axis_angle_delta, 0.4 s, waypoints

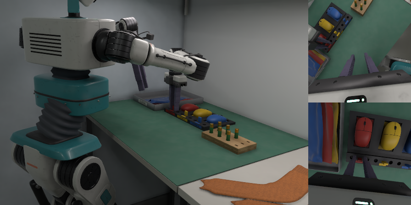R 519 -184 34, 0 0 -100, -43 -90 0, 28. L 286 -164 177, 8 -25 -97, -94 -34 1, 39. Base. Camera -759 -920 474, 80 53 -27, 56 -83 2

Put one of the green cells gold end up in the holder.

right position: 0.0 0.0 2.0
left position: 0.0 0.0 0.0
base: 0.0 0.0 0.0
